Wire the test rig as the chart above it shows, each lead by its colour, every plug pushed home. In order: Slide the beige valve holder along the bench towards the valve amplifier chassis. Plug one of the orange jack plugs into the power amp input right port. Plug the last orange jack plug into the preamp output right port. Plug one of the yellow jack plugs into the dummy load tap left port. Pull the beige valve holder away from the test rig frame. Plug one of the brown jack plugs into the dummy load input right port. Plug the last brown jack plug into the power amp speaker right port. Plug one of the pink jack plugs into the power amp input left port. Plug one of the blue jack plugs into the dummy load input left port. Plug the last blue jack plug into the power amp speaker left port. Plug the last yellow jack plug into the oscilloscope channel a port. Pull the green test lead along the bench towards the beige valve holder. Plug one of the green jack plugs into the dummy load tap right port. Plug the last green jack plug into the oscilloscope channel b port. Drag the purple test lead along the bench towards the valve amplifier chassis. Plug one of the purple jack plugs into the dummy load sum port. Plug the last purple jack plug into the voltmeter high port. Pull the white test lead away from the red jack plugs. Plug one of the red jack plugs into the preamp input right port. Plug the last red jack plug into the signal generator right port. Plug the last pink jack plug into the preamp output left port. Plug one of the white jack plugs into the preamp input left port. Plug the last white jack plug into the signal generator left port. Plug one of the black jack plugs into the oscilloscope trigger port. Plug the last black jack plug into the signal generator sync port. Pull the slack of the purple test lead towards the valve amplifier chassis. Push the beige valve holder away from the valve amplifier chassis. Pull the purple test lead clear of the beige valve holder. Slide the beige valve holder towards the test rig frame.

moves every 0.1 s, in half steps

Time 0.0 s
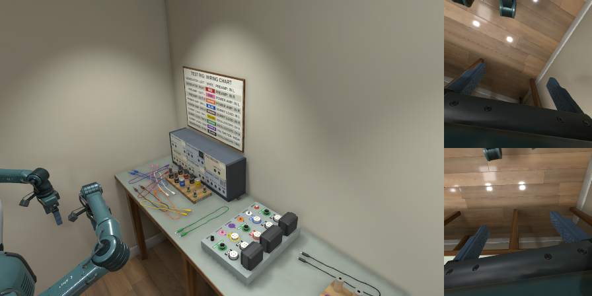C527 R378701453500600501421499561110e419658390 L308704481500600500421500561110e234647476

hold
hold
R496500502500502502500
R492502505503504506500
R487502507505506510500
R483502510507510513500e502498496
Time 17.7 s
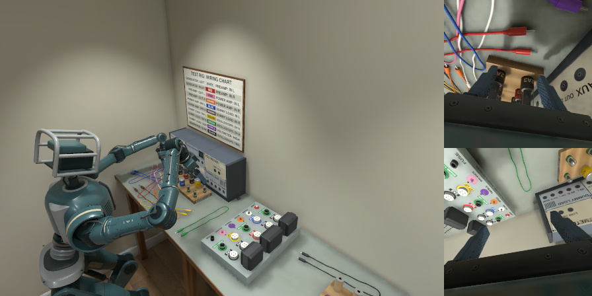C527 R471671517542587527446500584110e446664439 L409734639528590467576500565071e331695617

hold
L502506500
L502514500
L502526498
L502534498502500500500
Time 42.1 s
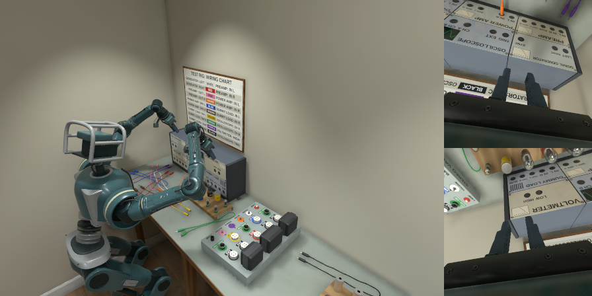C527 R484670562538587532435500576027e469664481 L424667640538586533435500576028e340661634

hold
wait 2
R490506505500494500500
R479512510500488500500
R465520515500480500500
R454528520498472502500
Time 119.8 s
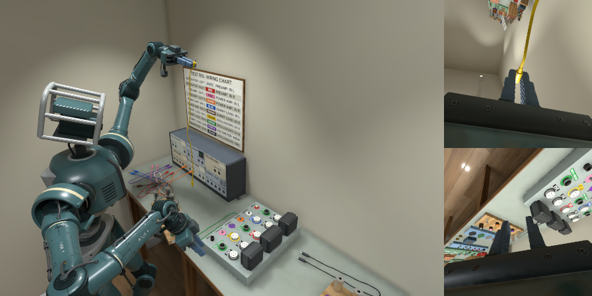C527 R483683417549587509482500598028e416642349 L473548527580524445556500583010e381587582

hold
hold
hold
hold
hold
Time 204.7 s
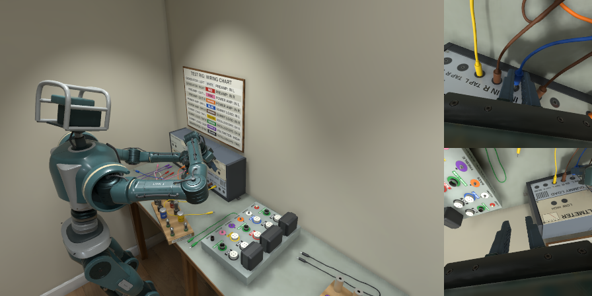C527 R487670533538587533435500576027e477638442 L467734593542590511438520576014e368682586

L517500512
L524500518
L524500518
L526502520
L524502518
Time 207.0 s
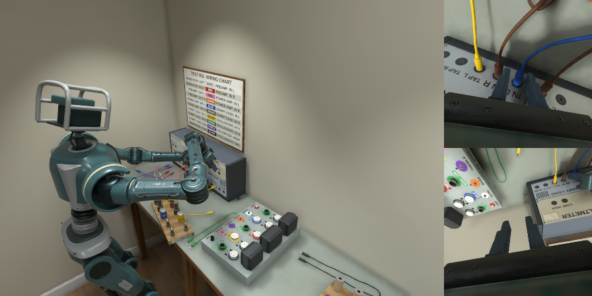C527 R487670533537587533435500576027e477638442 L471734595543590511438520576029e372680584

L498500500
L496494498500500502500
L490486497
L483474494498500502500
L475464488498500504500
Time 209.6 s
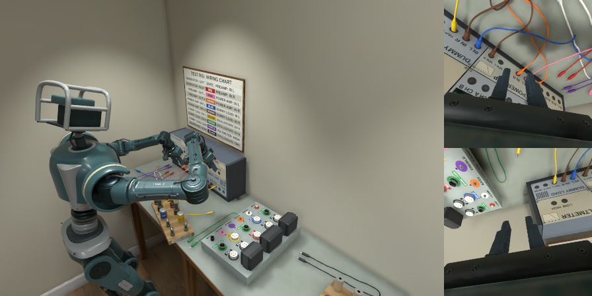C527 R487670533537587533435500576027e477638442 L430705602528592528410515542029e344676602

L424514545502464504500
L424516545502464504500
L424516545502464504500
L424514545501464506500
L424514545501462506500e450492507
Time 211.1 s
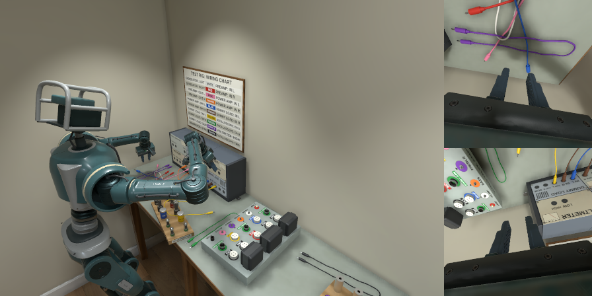C527 R487670533537587533435500576027e477638442 L367717638480592533419503441032e304671604

L425514541498464504500
L427516539498464502500
L437522534498468502500
L446532527500474502500
L467546517500486502500
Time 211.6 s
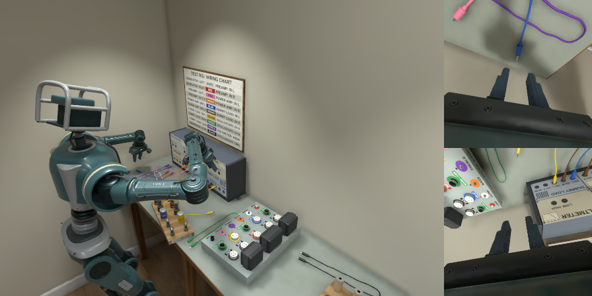C527 R487670533537587533435500576027e477638442 L348723647469592523441500419032e297669603

L485554509500494502500
L494548503500498500500
L500532500
L500516500500500500500
hold
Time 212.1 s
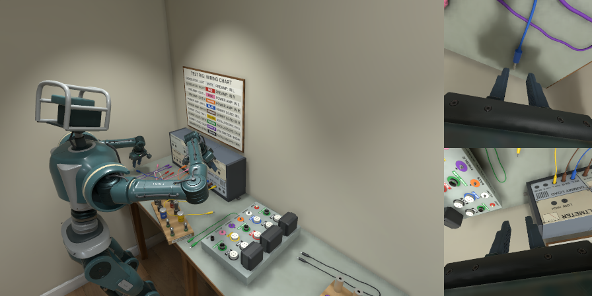C527 R487670533537587533435500576027e477638442 L346734649468592522444500417032e298673601

hold
hold
L502512502
L504526504
L506540503500502500500
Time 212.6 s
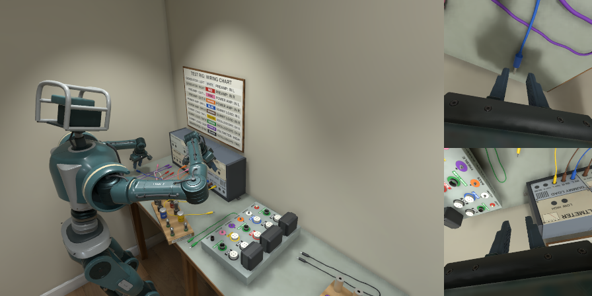C527 R487670533537587533435500576027e477638442 L347738649468592522443500418032e299674601

L504544504
L502540502
L500532502e508506499
L500524502
L500516500
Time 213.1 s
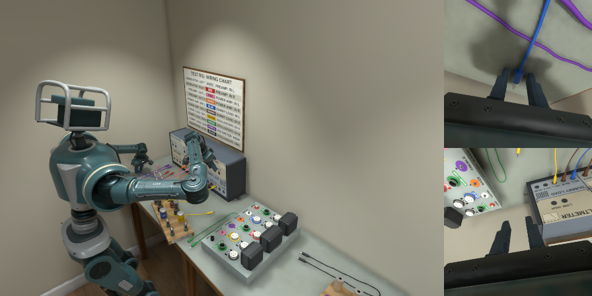C527 R487670533537587533435500576027e477638442 L347747650468592522443500418032e302677600

hold
hold
L500504500500500500469
hold
hold
hold
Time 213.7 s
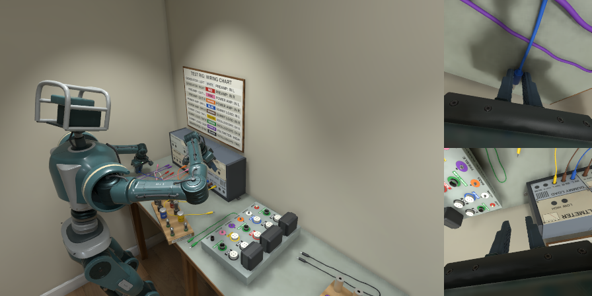C527 R487670533537587533435500576027e477638442 L347747649468592522443500418015e302678600

hold
hold
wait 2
L502490498
L506472495
L511448489500502500500
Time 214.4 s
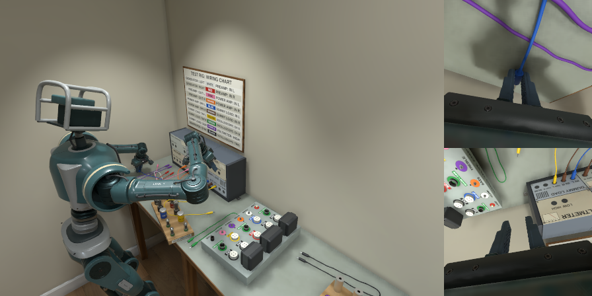C527 R487670534537587533435500576027e477638442 L348744649468592523443500418013e301677601

L520432482500506500500
L530434479500516500500
L538444476498524500500
L546454474498530502500
L550460473500534502500
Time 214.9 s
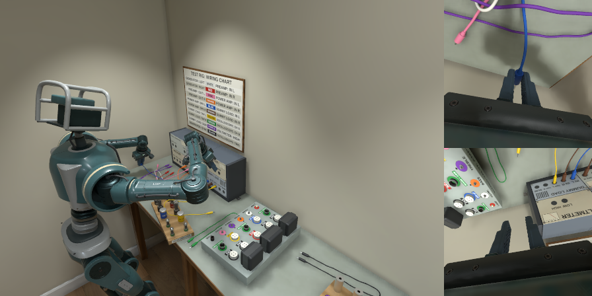C527 R487670533537587533435500576027e477638442 L357728643472592527429500429013e301673602

L552464473500536500500
L552464471500538500500
L552464471500538500500
L552464471500536500500
L554464471498536500500
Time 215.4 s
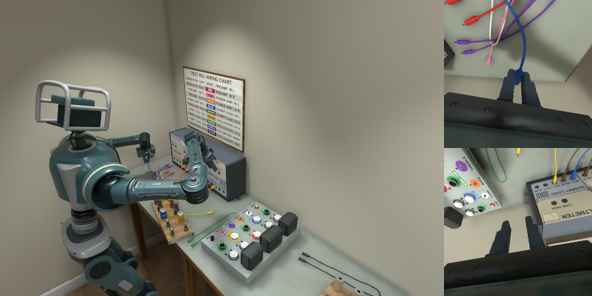C527 R487670533537587533435500576027e477638442 L371717635483592536409500458013e305673604

L554466471498536500500e525494510
L556472471500536500500
L562478470500536498500
L566486472500536498500
L572492471500538500500
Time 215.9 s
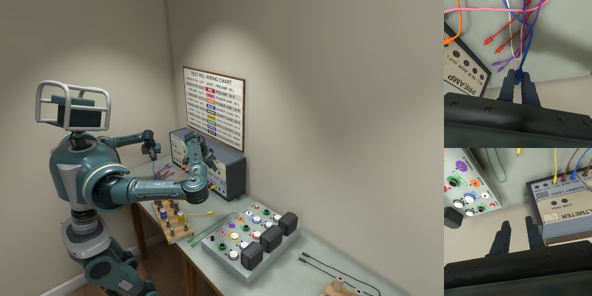C527 R487670533537587533435500576027e477638442 L387710627497592539400500492013e314673606

L574494471500536500500
L574496471500536500500
L572496471500536500500
L572496471498536500500
L573498469498536498500
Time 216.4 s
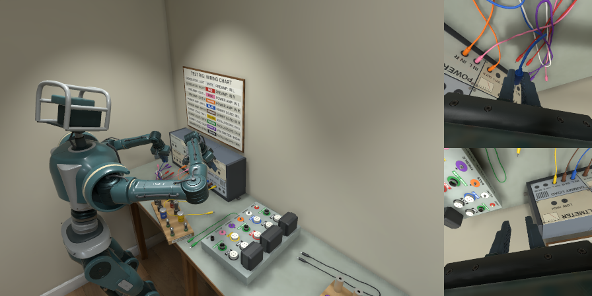C527 R487670533538587533435500576027e477638442 L407709619510592538404499527013e328675606

L575502467500538498500e546498496
L575514463500538500500
L575526461500536500500
L576538457500536498500
L574544455500536498500
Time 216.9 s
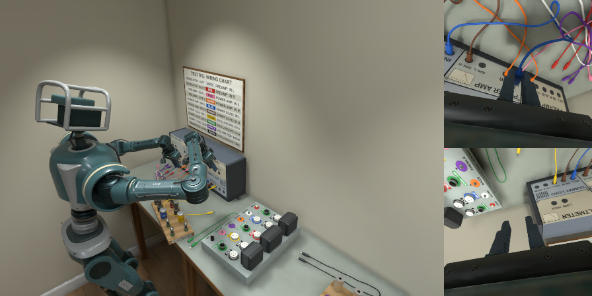C527 R487670533537587533435500576027e477638442 L428714609523592532419500559013e342677602

L570548457500532500500
L563548466500528500500
L551546483500520500500
L536546499500510498500
L525542512500504498500
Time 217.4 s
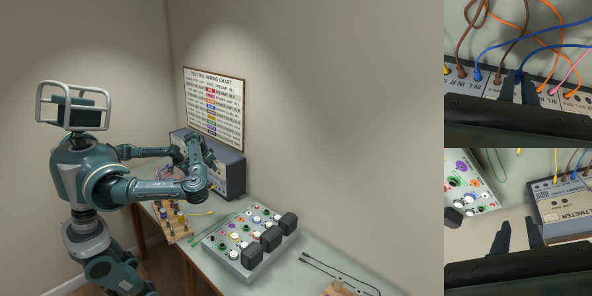C527 R487670533537587533435500576027e477638442 L444727602529592526434500575013e353681596

L520538516
L515528513
L509520507
hold
hold
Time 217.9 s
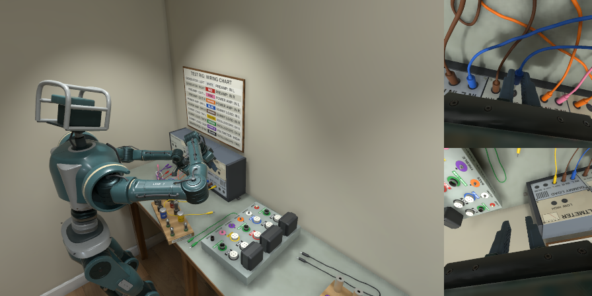C527 R487670533537587533435500576027e477638442 L448734604530592525435500576013e356683594

hold
L502500504
L505502508
L509502509500502500500e510490503
L513500511
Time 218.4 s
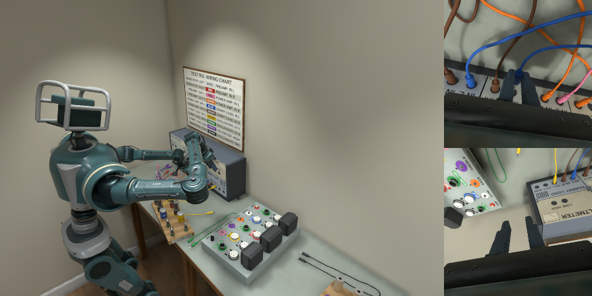C527 R487670533537587533435500576027e477638442 L449734606530592525435500576013e357682594

L513500513
L513500511
L513500509
L513500509
hold
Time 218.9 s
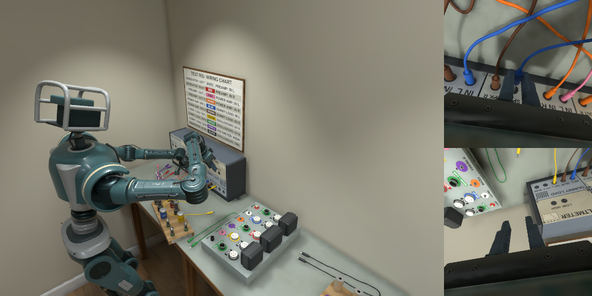C527 R487670533538587533435500576027e477638442 L451734608529592525435499576014e360681593

hold
hold
hold
hold
hold
L504502504
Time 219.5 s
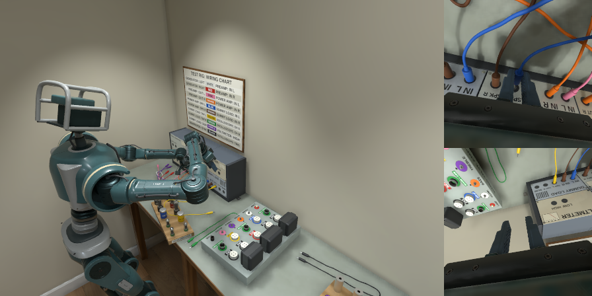C527 R487670533537587533435500576027e477638442 L453734609530592526435500576014e360680593

L511502507
L517502512
L522502518
L524502520
L528502522
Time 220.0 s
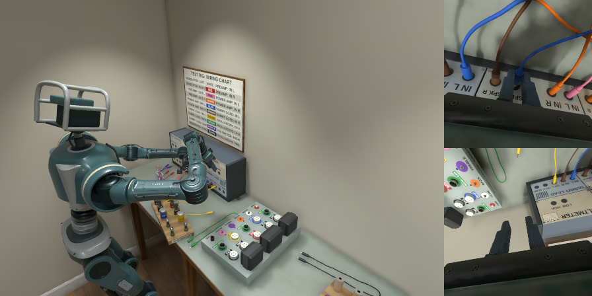C527 R486670533538587533435500576027e477638442 L455734611528593524436499576014e365679591

L526502522
L519502514
hold
L515502511
hold
hold
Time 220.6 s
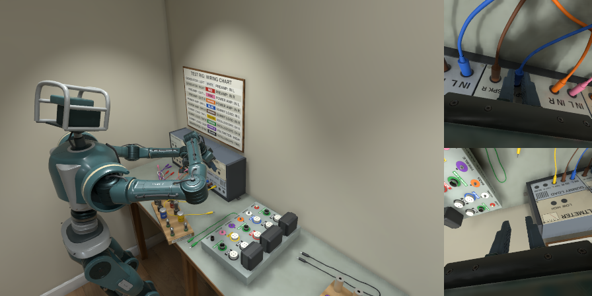C527 R487670533538587533435500576027e477638442 L457734613528593524435499576013e367678590

L517502512
L519502514
L519502514
hold
L521502514
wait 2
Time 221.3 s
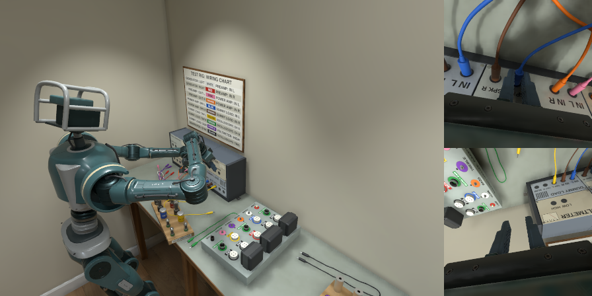C527 R486670533538587533435500576027e477638442 L457734613527593524435499576013e368677590

L522502516
L524502518
hold
hold
hold
L513502509
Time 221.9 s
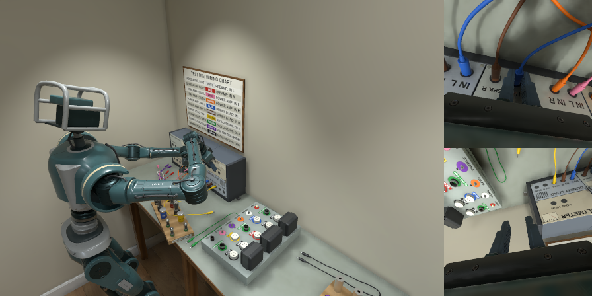C527 R486670533538587533435500576027e477638442 L457734613527593524436499576013e368677590

L502502500
L500502498
L502502498502500498515
L502502498502500498500
hold
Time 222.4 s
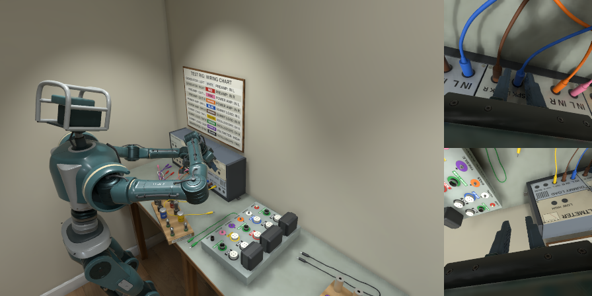C527 R487670533537587533435500576027e477638442 L457734612529592525436499576028e366679591

hold
L498498500
L496492496
L493486495498500502500
L485474491
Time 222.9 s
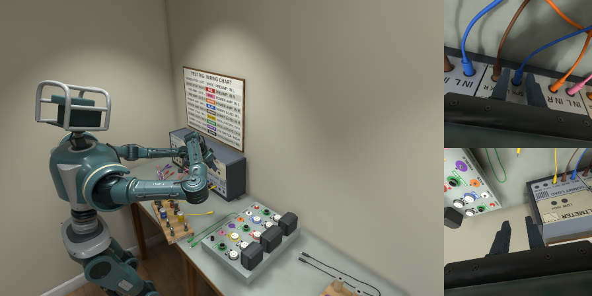C527 R487670533537587533435500576027e477638442 L455732611529593525436499577028e364679591

L481462486498500504500
L474452478
L472442477498500502500
L470434475e476480524
L469426473
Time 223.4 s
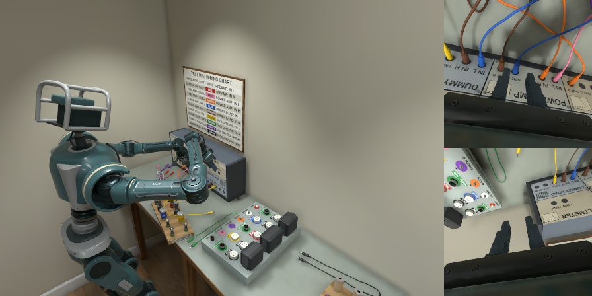C527 R487670533537587533435500576027e477638442 L448717605527593524436499576028e358676597

L474420476
L480420482
L487434489
L493456495
L498478496
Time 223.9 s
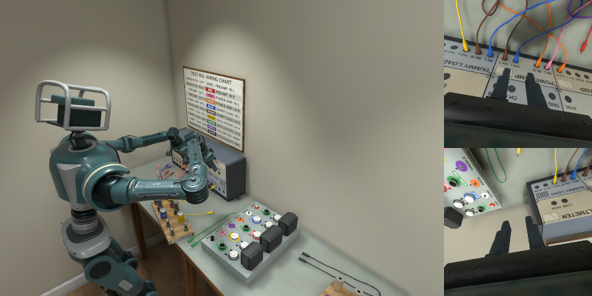C527 R487670533537587533435500576027e477638442 L443700602527593524435499576028e357670601

L500494498
hold
hold
L492490503
L483474508502500498500
L467454513505500493500
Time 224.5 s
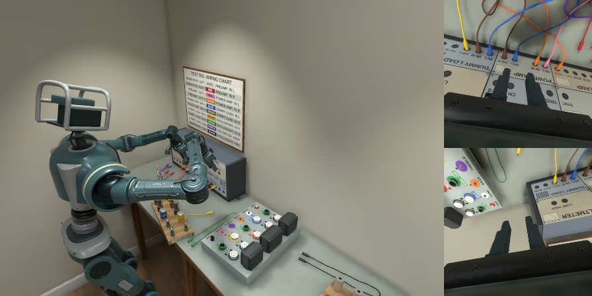C527 R487670533537587533435500576027e477637442 L442697602527593524435499576028e355669602

L455440516507500491500
L448430519507500491500
L446426519505498491500e452470527
L448428519505498491500
L451434517505500493500
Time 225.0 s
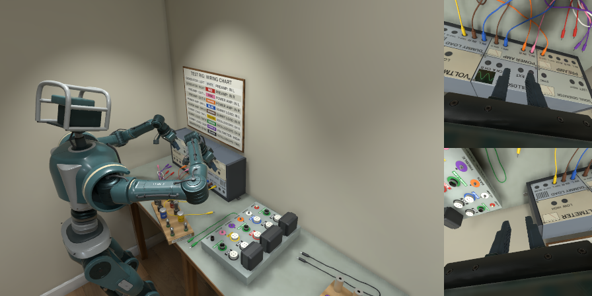C527 R487670533537587533435500576027e477638442 L428678607535589530435500576028e343663608

L465450513506500495500
L477468510504500496500
L490486505
hold
L500500500
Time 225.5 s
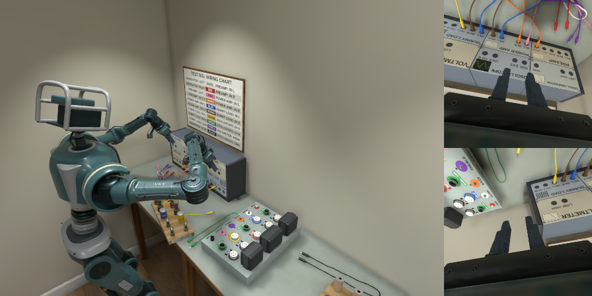C527 R487670533537587533435500576027e477638442 L422670609538587532435500576028e338660610

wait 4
R500500502
hold
hold
hold
R496514500498504502500
R492532503496506504500
